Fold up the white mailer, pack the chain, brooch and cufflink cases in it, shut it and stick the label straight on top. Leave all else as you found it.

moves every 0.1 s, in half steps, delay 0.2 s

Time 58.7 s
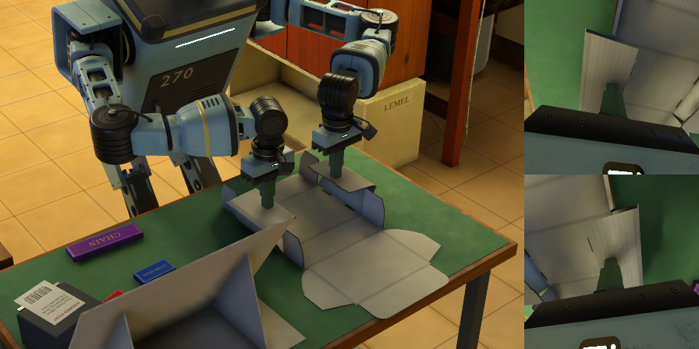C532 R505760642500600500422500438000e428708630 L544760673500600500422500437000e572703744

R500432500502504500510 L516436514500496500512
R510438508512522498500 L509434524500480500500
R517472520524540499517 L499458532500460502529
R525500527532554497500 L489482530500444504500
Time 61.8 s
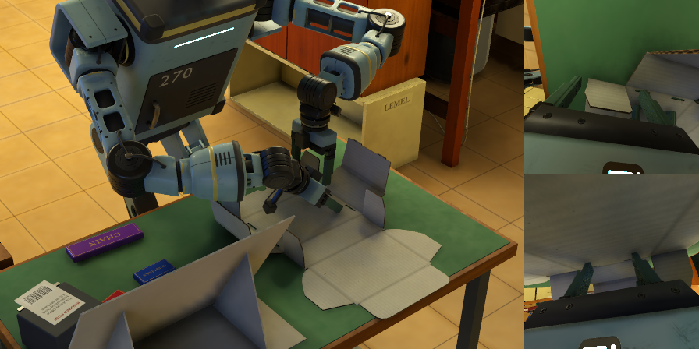C532 R541776670557570544438501579070e432736641 L531774696495600496562500422102e579710760

L512498490
L518494484500502502500
L518486484
L514480488
L514474484
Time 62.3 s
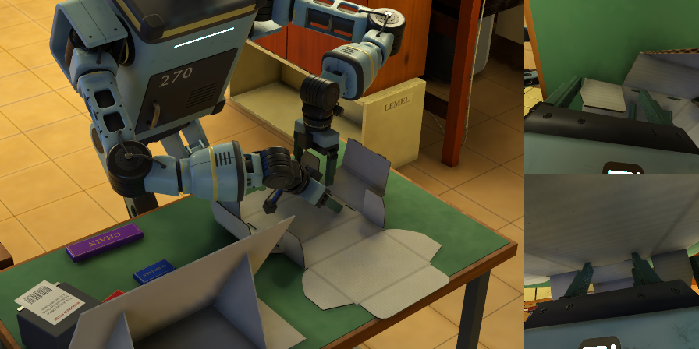C532 R541776670557570544438501579070e432736641 L533774694495600496562500421102e579710760

L519470480
R500526504500498504500 L523466475
L527466469
L531472463
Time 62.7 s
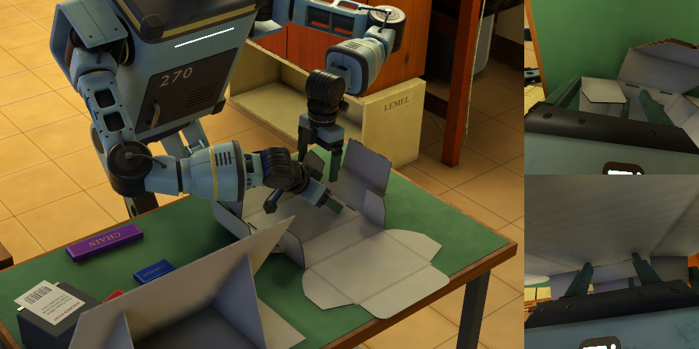C532 R541776670557570544438501579070e432736641 L535769692494600496561501421103e579707760

L535478459
L535486455
L537496455498500496500
L537504457
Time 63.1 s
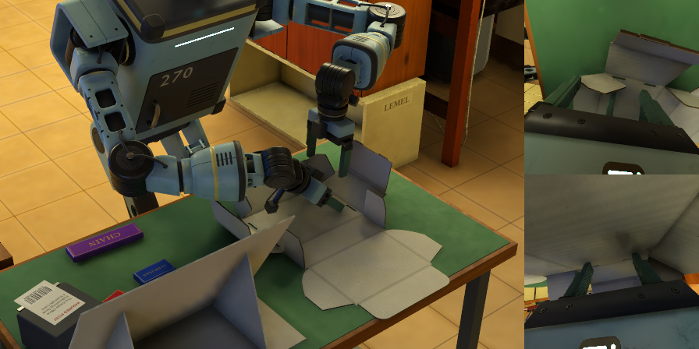C532 R542776671557569544438501578070e433736642 L540762686493600496561501421103e578704757

L535510459
L531518463
L527520469
L517518480
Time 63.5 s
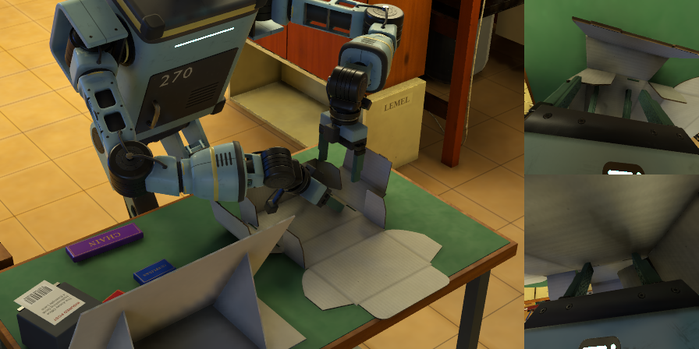C532 R541776671557569544438501578070e433736642 L547761678493600497561501421102e576704752

hold
L510514490496498496500
hold
hold
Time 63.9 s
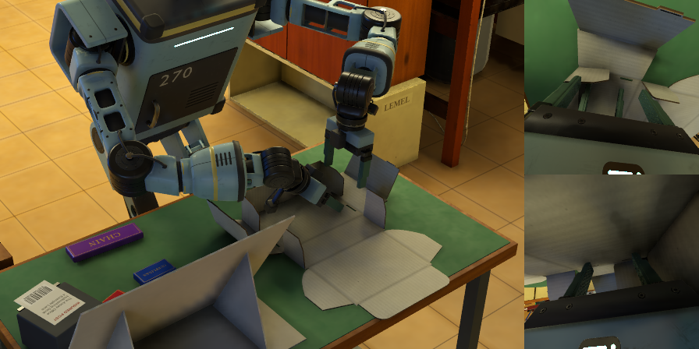C532 R541776671557569544438501578070e433736642 L549762675493600497561503421104e575704750

hold
R478500483498500506494
R461472471498500506486
R451436459
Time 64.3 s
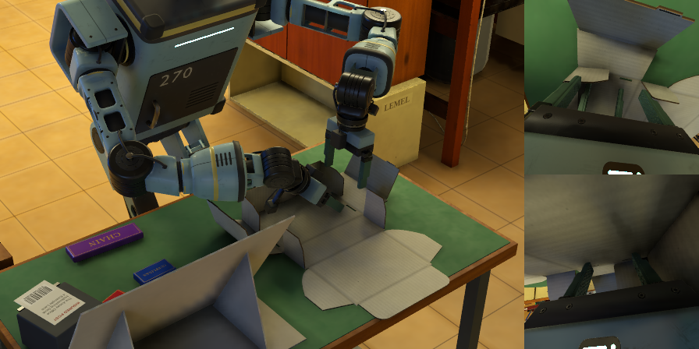C532 R541776671557569544438501578070e433736642 L549762675492600498561503421104e575704749

R445414460500500502490
R446416483498500502500
R454428517498500504492e465456475
R472454561496500506500
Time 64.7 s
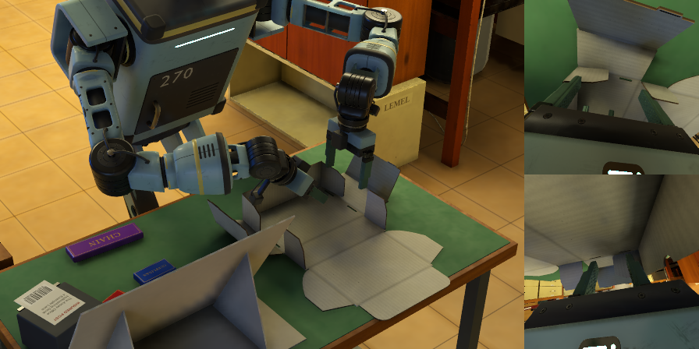C532 R531764664556571544439500579046e423730635 L550762674493600497561502421103e575704749

R489482592496500506495
R512516588
R528538563500500502497
R535548541
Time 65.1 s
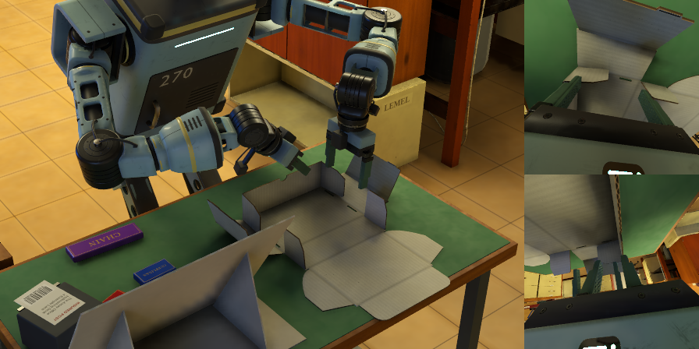C532 R524754673554573542439500579033e421724632 L550762674493600497561502421103e575704749

R533546529500500500485
R524532517
R512516506500500500484
R506508500
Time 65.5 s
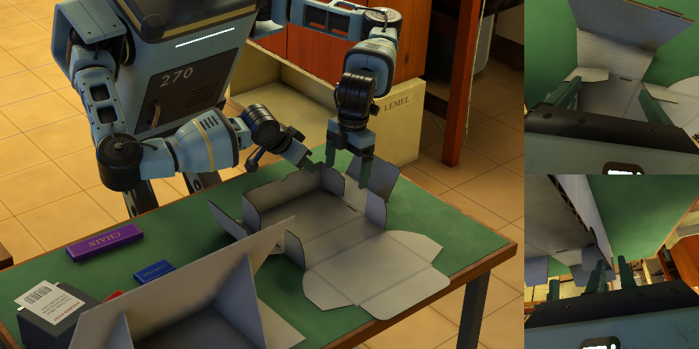C532 R531763686553574541439500579016e429729637 L550762674493600497561502421103e575704749

R502510508
hold
hold
L514482482
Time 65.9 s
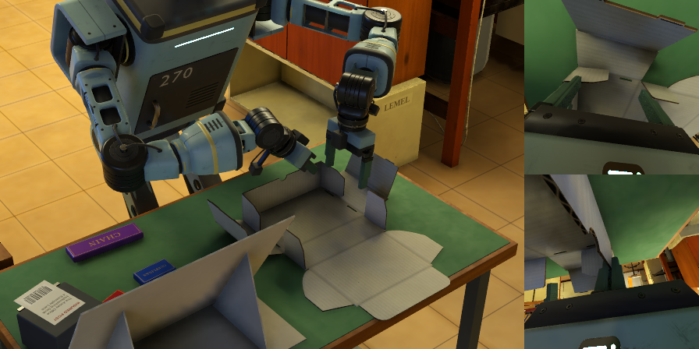C532 R532764686554574540439501580003e430730637 L550762674493600497561502421103e575704749

L529456465496498496496
L546458439
R500510504 L558484422
L556512423
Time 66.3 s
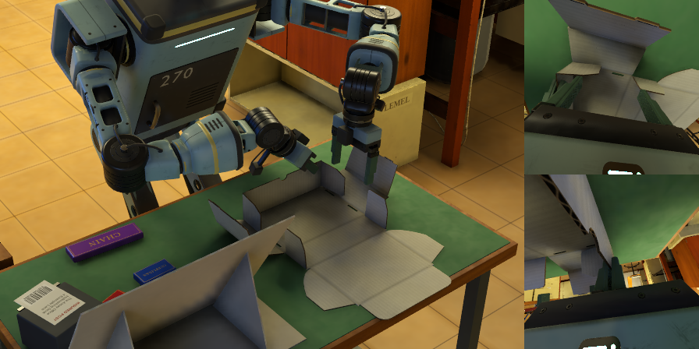C532 R533764687554574540439501579003e431730637 L554756669494600496562501421099e574702747

L544538441
L527556467
L510566486
L502570498
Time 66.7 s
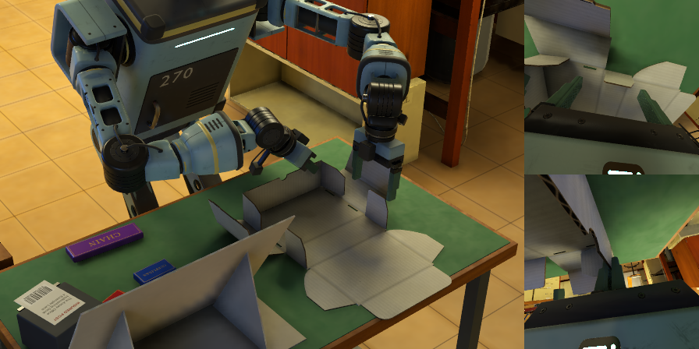C532 R533764687554574540439501579003e431730638 L564760655494600496562501421099e565702735

L500568500
L502546500
L500520500
hold
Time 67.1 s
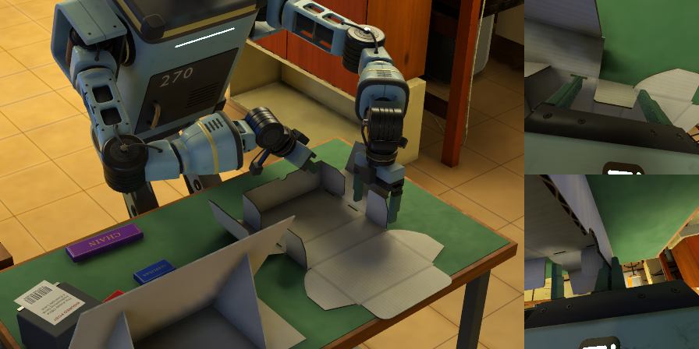C532 R533764687554574541439501579003e430730638 L565774655495600496562500421099e563709733

hold
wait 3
L500502502
hold
hold
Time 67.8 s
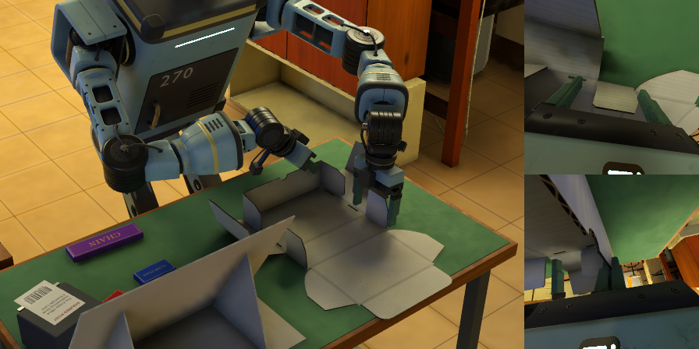C532 R533764687554574541439501579003e431730638 L565774654495600496562500421099e562710733

L498496508500500500497
L496490514500502500496
L496482514
L494478512502500502494
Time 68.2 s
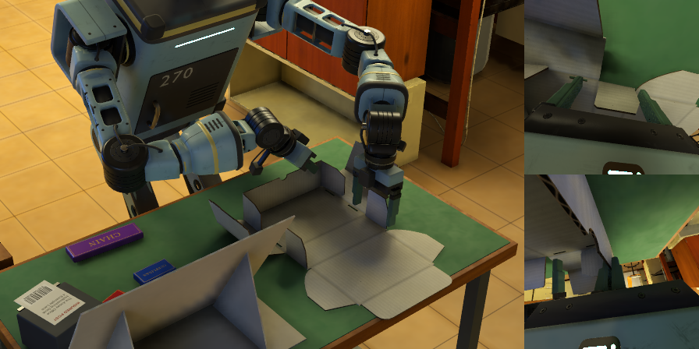C532 R533764687554574541439501579003e431730638 L564774655495600496562500421096e563710734

L490472514
L486470518502500502493
L481470524e518478518
L475474529502500502497
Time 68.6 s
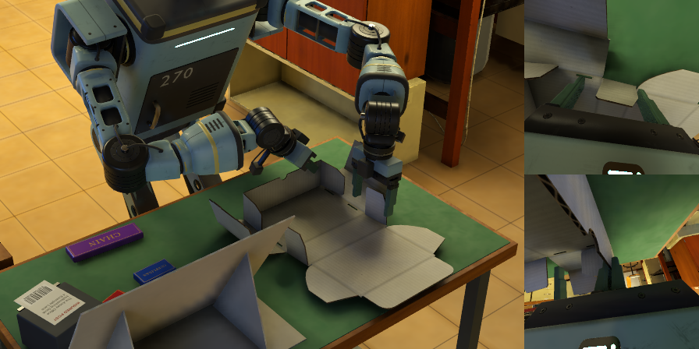C532 R533764688554574541438500579003e431730638 L564769658495600495562499421091e566708737

L473480535
L469486537
L469494541
L467502541
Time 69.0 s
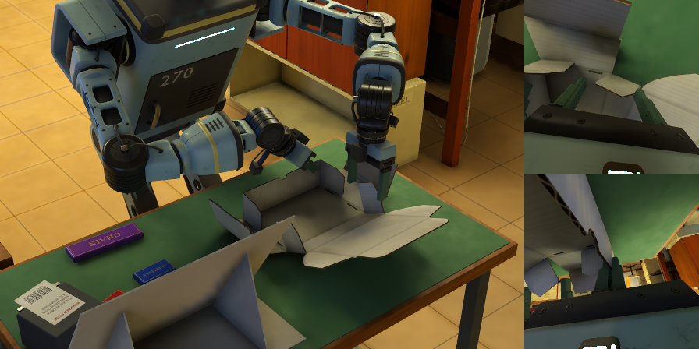C532 R532764688553574542438500578003e431730638 L560762662496600494562498421085e570703742

L469510541
L471518539506500504492
L475522535
L477526531
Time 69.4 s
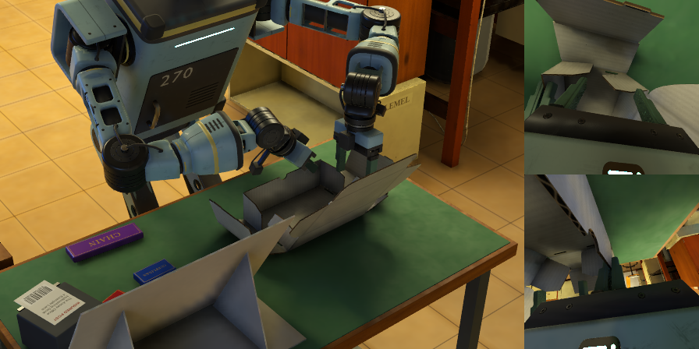C532 R532764688553574542438500578003e431730638 L554759670496600493562497421084e574702748

L478522515
L480518501
L482516500
hold
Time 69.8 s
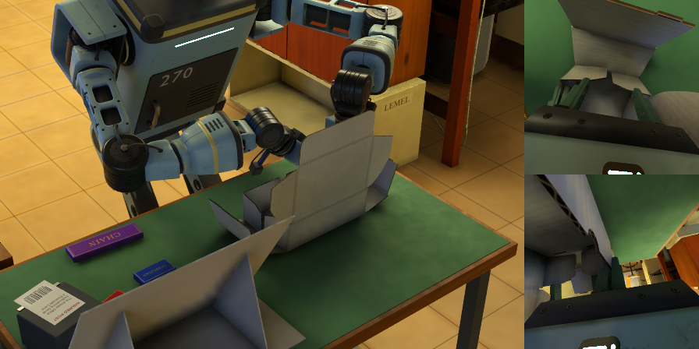C532 R532764688553573542438500579003e431730638 L549761675496600494562498422075e576703751

hold
hold
hold
R502504492500502502519
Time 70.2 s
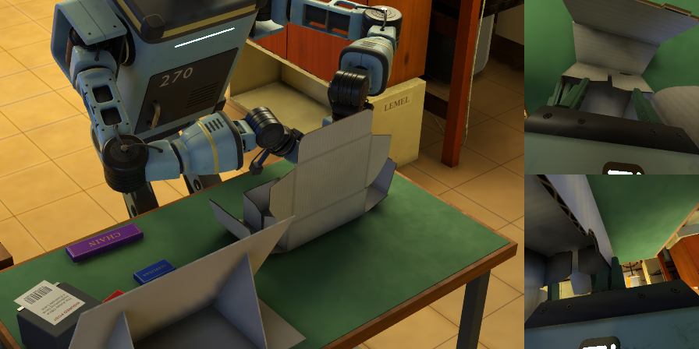C532 R532764688553573542438500578003e431730638 L548761674495600495562499422075e575704750

R500496486500502502523 L494516506502502502500
R485468478 L496516504
R465444467496498500500
R447438453490488498500
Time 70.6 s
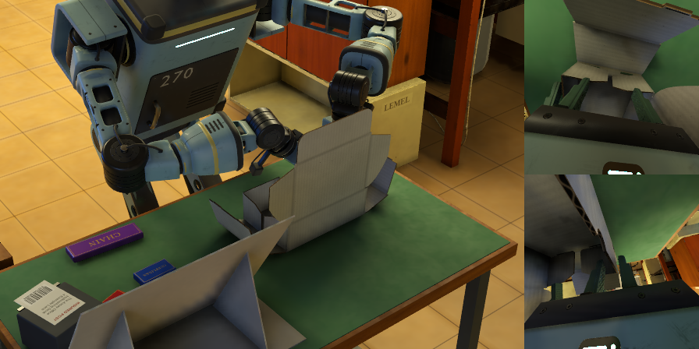C532 R532763686553574542439500579026e430730637 L547761674495600495562499421076e575704750

R436446440482474496500
R430460428470460493500
R428472422462450493500
R426478422460446491500
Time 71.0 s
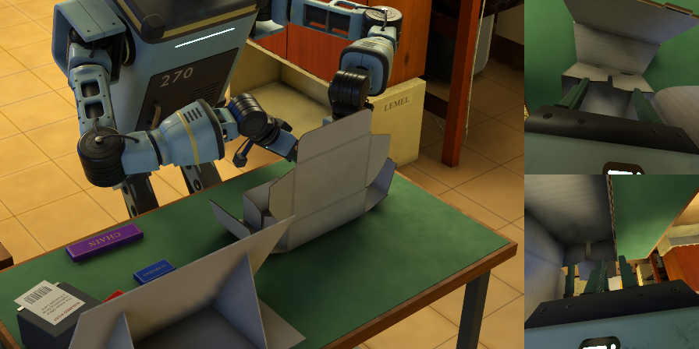C532 R520751675550577540429509570026e421723632 L547761674494600495562500421076e575704750

R428480420460446491500e440462486
R428486418460444491500
R428492414462442491495
R430502412466440491500
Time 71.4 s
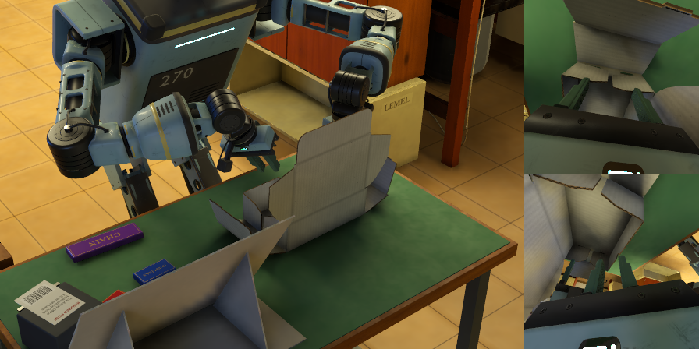C532 R505746658542584534411531532026e408715628 L547761674494600495562500421076e575704750

R430508412468440491496
R430512412470438491500
R432512412470438493496
R440512418472446493500
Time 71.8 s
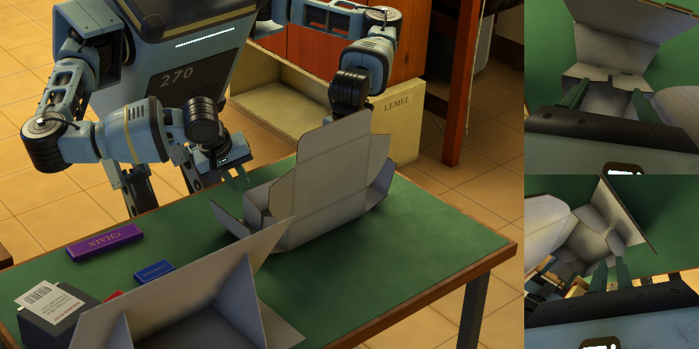C532 R489747639535589528410540482017e396711627 L547761674494600495562500421076e575704750

R452510433478456493500
R471506461488474498500
R490504488494490500500
hold
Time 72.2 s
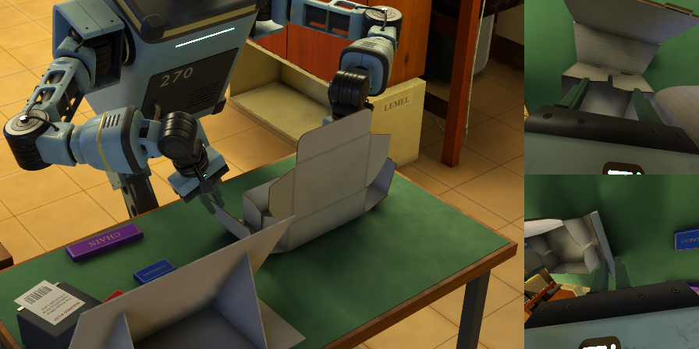C532 R478748623530592524426538445013e387710629 L547761674494600495562500421076e575704750

R502500500500500500500
hold
hold
hold
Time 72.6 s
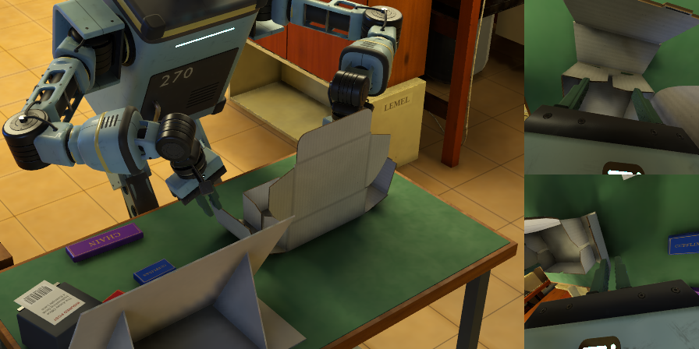C532 R477749622530593523427538443013e387710629 L547761674494600495562500421076e575704750

hold
hold
R502502500
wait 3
R506530500
R510560502500498500500e504516502
R510576506
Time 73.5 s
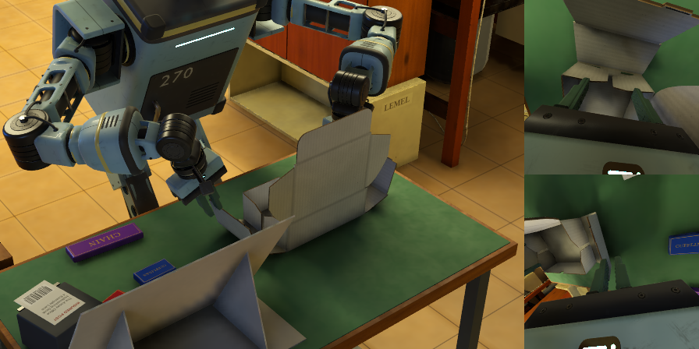C532 R478749622530593523427538443013e387710629 L547761674494600495562500421076e575704750

R512576506500498500500
R522566515502498498500
R531550523504500494505
R533526527508500488500
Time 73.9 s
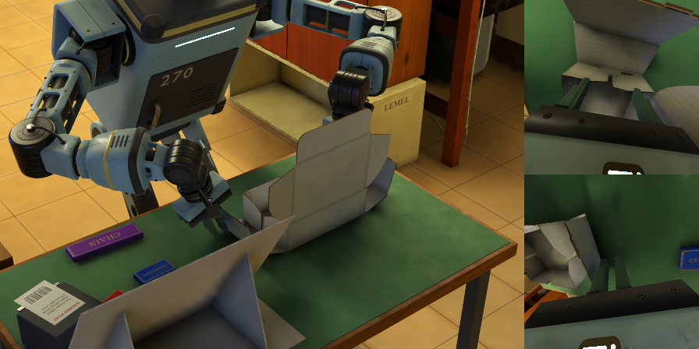C532 R480765624529593524428538442013e388715629 L547761674494600495562500421076e575703750

R529506523512500482511
R527488521519500474500
R531480523525500471510
R537476529525500471500
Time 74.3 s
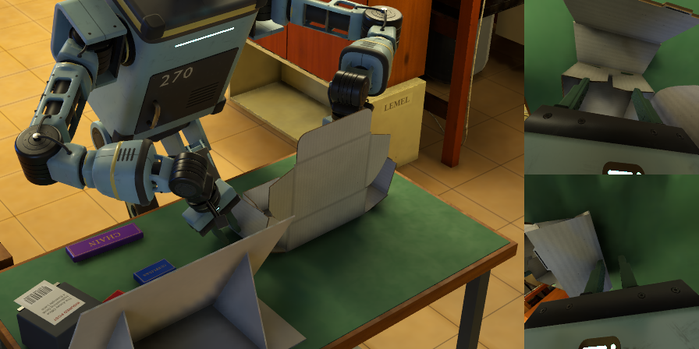C532 R487769629539587531432549445025e390720630 L547761674494600495561500421076e575703750

R545476535521500475507
R549478537512500484500
R549480539
R545480537e532494493
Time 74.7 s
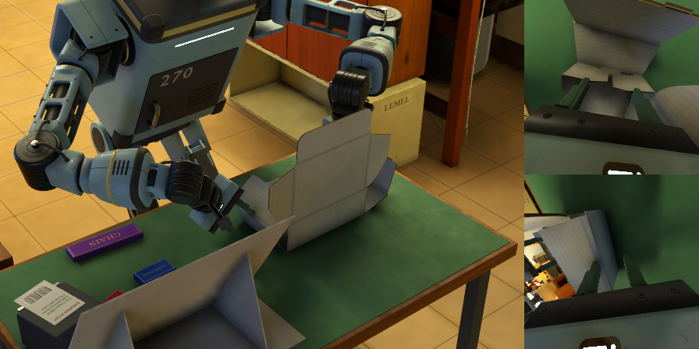C532 R494764635554572543444570455042e389725632 L547761674494600495561500421076e575703750

R541480531
R531486521494500508500
R520496515486500518500
R512504506479500525500
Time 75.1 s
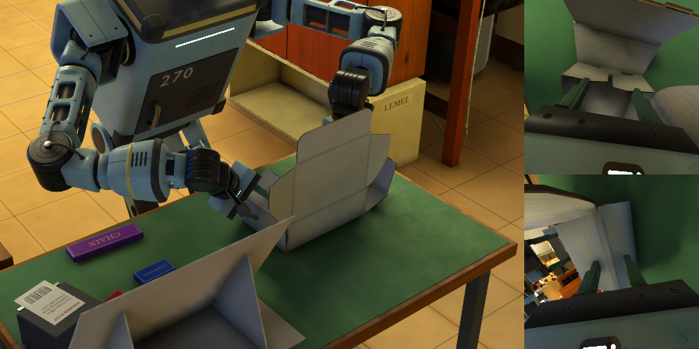C532 R503760642554572544444570455042e396725631 L547761674494600495561500421076e575704750

R506510504475500531500
R504512502475500533500
R502512500475500533500
R502514500475500531500
